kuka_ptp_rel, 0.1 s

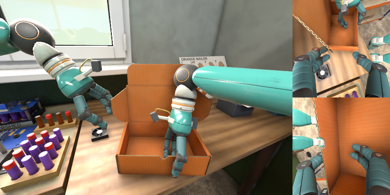R joints 68 22 -55 71 77 -97 49, 422 -22 30, -38 10 -92, 92 13 -36, 52, tips 0 -36 146, 12 35 146, -12 30 145. L joints 50 68 -41 111 93 -62 52, 448 169 145, 9 -56 -82, -99 -15 0, 61, tips 0 38 145, 12 -41 147, -12 -37 147. Torso joints 458. Base. Head 9 24. Camera 197 15 319, 90 15 -40, 16 -99 0

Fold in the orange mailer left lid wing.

R: PTP_REL {A1 0.02, A2 -0.03, A3 0.00, A4 -0.08, A5 0.00, A6 0.00, A7 -0.04}
R: GRIP(63.9)
R: SET_middle({middle_x 0.0, middle_y 1.0, middle_z 0.1})
L: PTP_REL {A1 1.25, A2 -1.34, A3 -0.66, A4 0.66, A5 -1.41, A6 -0.40, A7 2.44}
L: GRIP(58.4)
